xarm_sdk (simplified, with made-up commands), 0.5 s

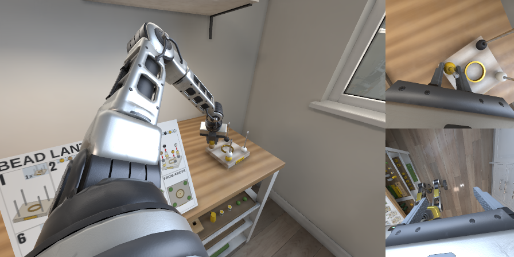R 305 -352 446, 0 0 -100, 0 -100 0, 110. L 433 532 71, 25 32 -91, 78 -63 -1, 27. Base. Head 62 30. Camera 83 80 465, 41 77 -50, 88 -47 0
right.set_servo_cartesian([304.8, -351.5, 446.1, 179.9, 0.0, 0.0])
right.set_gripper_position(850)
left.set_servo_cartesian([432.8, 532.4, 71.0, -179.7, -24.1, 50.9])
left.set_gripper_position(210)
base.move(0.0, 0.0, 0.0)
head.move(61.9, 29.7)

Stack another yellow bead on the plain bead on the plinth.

right.set_servo_cartesian([305.0, -351.6, 446.0, 179.9, 0.0, 0.0])
left.set_servo_cartesian([432.6, 531.6, 69.9, -179.8, -23.6, 51.0])
left.set_gripper_position(303)
head.move(61.8, 29.7)
